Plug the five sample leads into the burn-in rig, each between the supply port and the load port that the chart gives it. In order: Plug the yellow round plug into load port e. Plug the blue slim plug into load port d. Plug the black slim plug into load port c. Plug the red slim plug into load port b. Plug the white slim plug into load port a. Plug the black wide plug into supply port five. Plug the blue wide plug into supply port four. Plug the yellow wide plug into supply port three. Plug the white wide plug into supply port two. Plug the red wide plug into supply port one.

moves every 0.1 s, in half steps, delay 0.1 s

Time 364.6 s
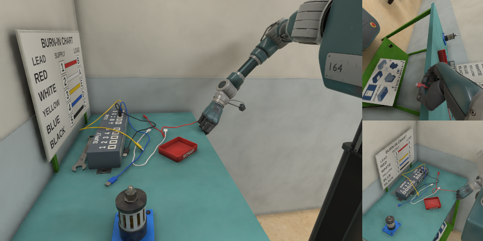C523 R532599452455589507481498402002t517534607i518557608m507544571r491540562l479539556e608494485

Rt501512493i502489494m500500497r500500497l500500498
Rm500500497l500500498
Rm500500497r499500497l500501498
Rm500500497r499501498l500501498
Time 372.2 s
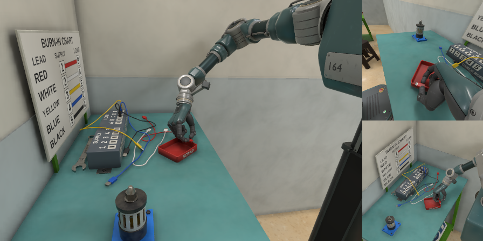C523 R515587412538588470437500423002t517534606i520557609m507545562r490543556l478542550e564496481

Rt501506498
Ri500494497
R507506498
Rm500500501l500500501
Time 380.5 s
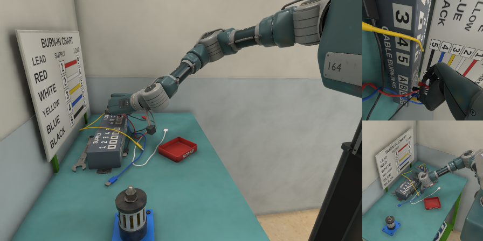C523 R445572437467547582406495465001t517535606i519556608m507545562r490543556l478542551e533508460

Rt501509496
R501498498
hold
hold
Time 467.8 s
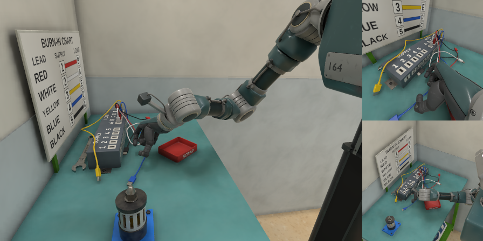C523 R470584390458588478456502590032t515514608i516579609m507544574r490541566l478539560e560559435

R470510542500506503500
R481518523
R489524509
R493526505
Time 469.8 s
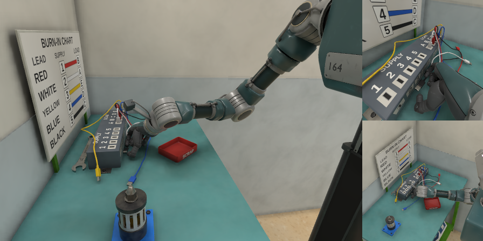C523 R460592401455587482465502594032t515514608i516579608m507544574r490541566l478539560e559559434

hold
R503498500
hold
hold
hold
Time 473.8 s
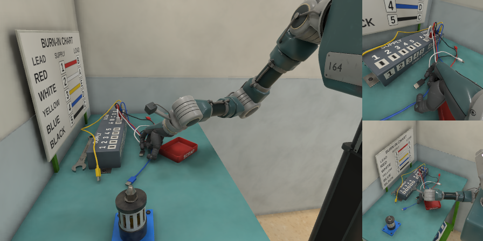C523 R476593397464591478451502587027t516518607i516576608m507544574r490541566l479539560e567559442

R497486497t501504499i501496499m500500499r500500499l500500499
R497478497t501508498i501492497m500500497r500500497l500500497
R498470496t500498500i500497500m499500500r500500501l501500500
R498464496t500500501i500497501m500500501l500500501
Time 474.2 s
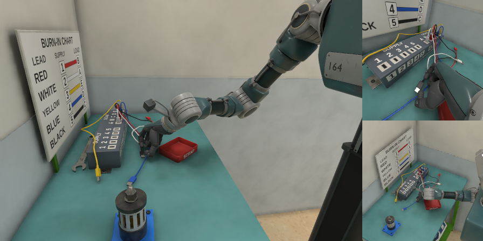C523 R475590397464591478451502587017t517525606i517569606m507544573r490541564l478539558e566558441

R501450496500498500500t500501501
R500436497500494500500t500504499i501495499m500500499r500500499l500500499
R499420502502484501500t500501500i500499500m500500501r500499500l501500500e478474529
R499414504500474503500t500501500m500500501e481464544
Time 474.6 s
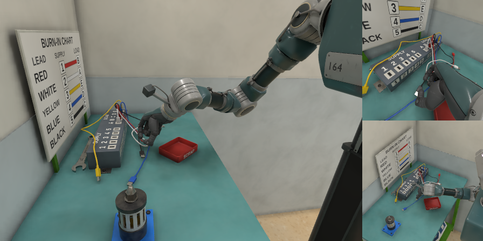C523 R474576397465591476447502585014t517526606i517566607m506544573r490540565l479539559e562556444

R499428507499468502500m500500501r500500501l500500501
R498448509497464503500i500501500
R495470509499464504500
R497486510499464504500
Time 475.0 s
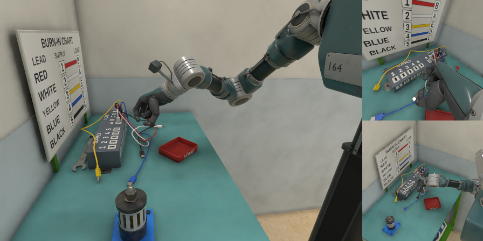C523 R474565398470590468430501571015t517526607i517568608m506544575r490540566l479539560e561550451

R497496510499464502500
R497498510499464502500
R497498510497464503500
R497498510497464503500e517454545
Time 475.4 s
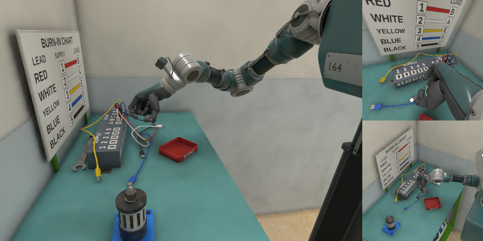C523 R473565401479589460412501547015t517526607i517568608m506544575r490540566l479539560e566541463

R497502510497464503500
R495508509497464503500
R496526507497464503500
R496546507497466503500
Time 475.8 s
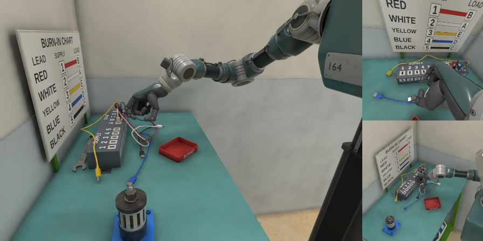C523 R472566402488589455403500526015t517526607i517568608m506544575r490540566l479539560e567534468

R499564507499472502500
R499570504499480502500
R503562500499488502500
R504548498
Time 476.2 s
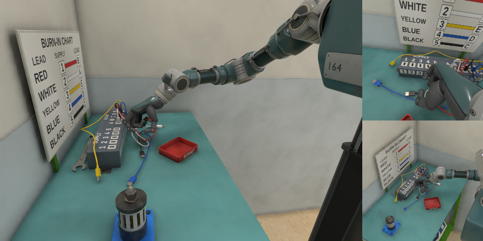C523 R472581403497588452400500506015t517526607i517568608m506544575r490540566l479539560e568533470

R503526500500500500500
R501508498
hold
hold
R503498497
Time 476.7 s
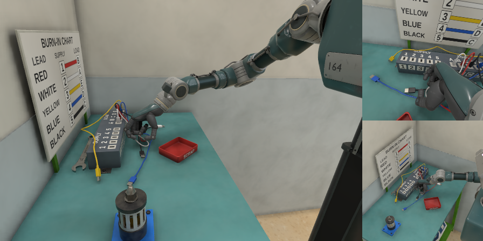C523 R472585404497588452400500506015t517526607i517568608m506544575r490540566l479539560e569535469

R502502494500496500500i500499500
R502504491502490501500
R503506490502488501500
R503506490502488501500
R503506490502488501500
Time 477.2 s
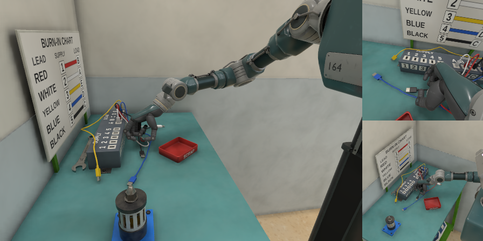C523 R472586402499588452400500501014t517526607i517568608m506544574r490540566l479539560e568534469

R503506490502488501500
R503506490500488500500
R503506490500488500500
R503506490502488501500
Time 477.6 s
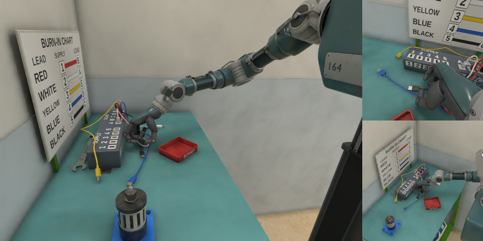C523 R473587401503588453400499492014t517526607i517568608m506544574r490540566l479539560e566534468

R505508488503488500500
R505506488501488498500
R503504490500486500500
R503506490502486501500
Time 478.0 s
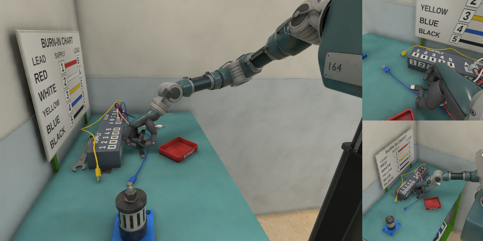C523 R473589398509589455402500481014t517526607i517568608m506544574r490540566l479539560e563534467

R503506490502488501500
R503506490502490501500
R504508493500492500500
R504510493500494500500
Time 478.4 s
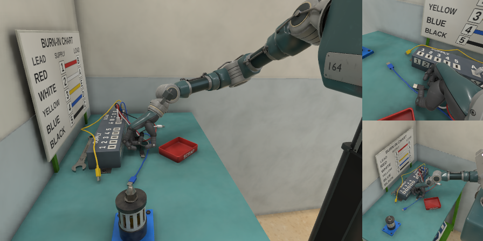C523 R474591397511589456403499474014t517526607i517567608m506544574r490540566l479539560e562535466

R502510494
R503510497
R503510500
R503512500
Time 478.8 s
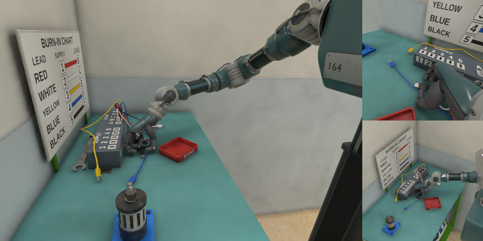C523 R474593396513589456404499471014t517526607i517567608m506544574r490540566l479539560e562536465

R501510498
R501498498t500501500
hold
hold
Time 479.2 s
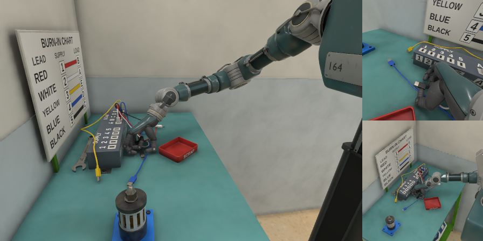C523 R474594397513589456404500471014t518526606i517567608m506544574r490540566l479539560e562536465

hold
hold
R503500497
hold
Rt500501501
hold
hold
R503502497
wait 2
Rt500503500i500497500
R502502494t500505500i500495500
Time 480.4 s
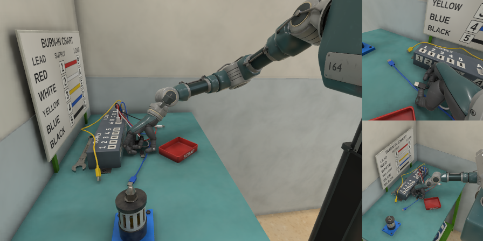C523 R474594397513589456404500471014t517527607i517567608m506544574r490540566l479539560e562536465

R502504494
Rt500499500i501495500
Ri501495500
Ri501495500
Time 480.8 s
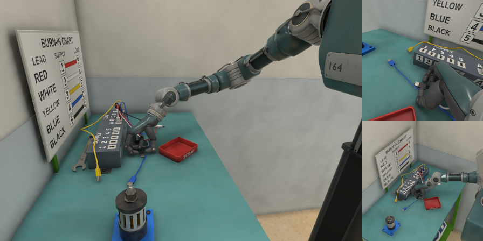C523 R474594396513589456404500471010t517528606i518561608m506544574r490540566l479539560e561536464

Ri500495500
Ri500495500
Ri500495500
Ri501495500
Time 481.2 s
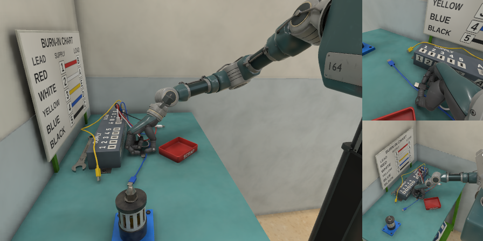C523 R474594396513589456404500471008t517527606i519556608m506544574r490540566l479539560e561536464

Rt500503500i500498499r500500499
Rt500508498i501494496m500500497r500500497l500500498
Rt501512496i502491493l501500497
Rt501511496i502489493m500500497r500500497
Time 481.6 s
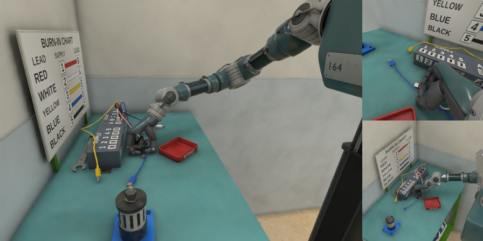C523 R474594396513589456404500471005t518530607i518556609m506544573r490540565l479539559e561536465

Rt501510495i503487493m500500497r500500497l501501497
Rt500510495i500486492m500500497r500500497
Rm500500497r500500497l500500498
Rm500500497r500500497l500500498
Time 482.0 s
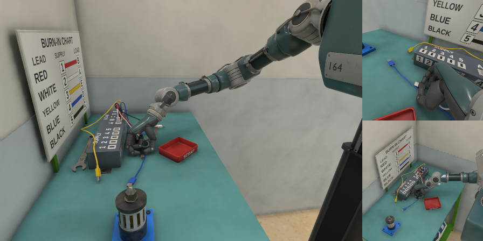C523 R474594396513589456404499471004t518531607i519557610m506544569r490540561l479540555e561536464

hold
Ri500485491m500500497r500501497l500501498
Rt500514492i501482489m500500497l500501498
R503502497t501516491i502480487
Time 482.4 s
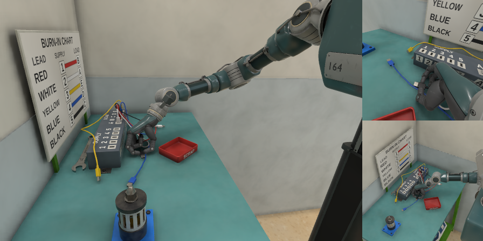C523 R474594396513589456404499471003t519532607i520557610m506544566r490541558l479541553e561536464

R503498497t501517490i503479486m500501498r499501499l500501499
R501494498l500501499
R497486497r499501499
R494474498t501515491i504482488r500501499
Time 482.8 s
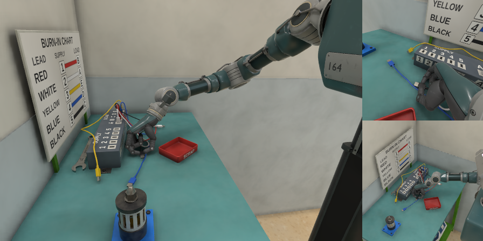C523 R473592396513589456404500471004t518532608i518557611m506545563r490542556l478542551e561536465

R495470496t500510494i503486491m500501499
R500482497t500509494i503487492r500502499
hold
Rr500501500
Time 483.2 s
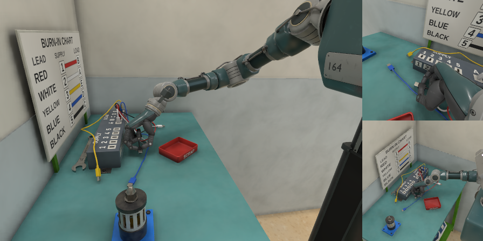C523 R473589396513589456404500471005t518532608i518557611m506546562r490543555l478542551e560535465

hold
R501496498
R501492498
R501486498
R504482498
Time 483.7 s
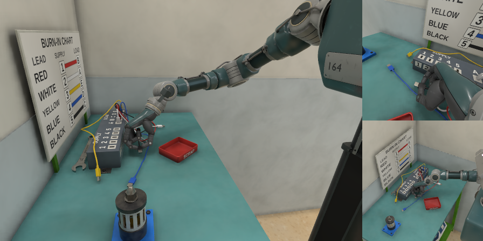C523 R472588396513589456404500471005t518532608i518557611m506546562r490543556l478542551e560535465

R504470498
R501450498504498501500
R497428500509500502500
R493414505520502504500m500499500
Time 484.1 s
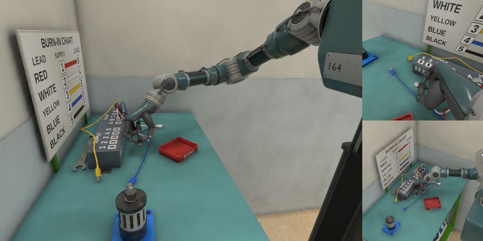C523 R472580396512590458404500471005t518532608i518557611m506546562r490543556l478542551e560532467

R488416508529502506500t500511493i503484490
R481434513535502508500t501513492i504483489
R477458518538502508500t501515491i504482488
R475478521538504508500i504481487
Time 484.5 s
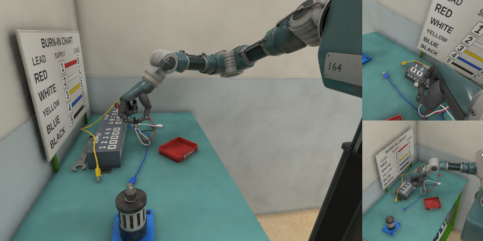C523 R469565400507597478404501473004t518532608i518557611m506545562r490543556l478542551e555526468

R474490522538504508500t501516490
R472496524538504508500t501515491i504482488
R472498524538502508500t500511493i503485490
R471498522538502508500
